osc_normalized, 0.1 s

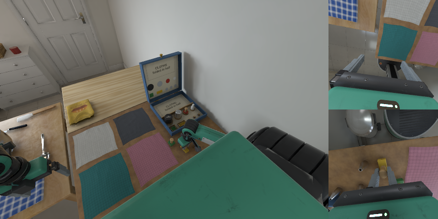R 352 -340 823, 0 0 -100, -6 100 0, 23. L 418 254 1075, 0 0 -100, 1 -100 0, 110. Base. Head -31 49. Camera 120 -41 1577, 56 -34 -75, -52 -85 0

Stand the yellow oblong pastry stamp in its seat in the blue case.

[0.001, 0.002, 0.031, 0.000, 0.000, 0.000, 0.67, 0.000, 0.000, 0.000, 0.000, 0.000, 0.000, -1.00, 0.000, 0.000, 0.000, 0.000, 0.000]
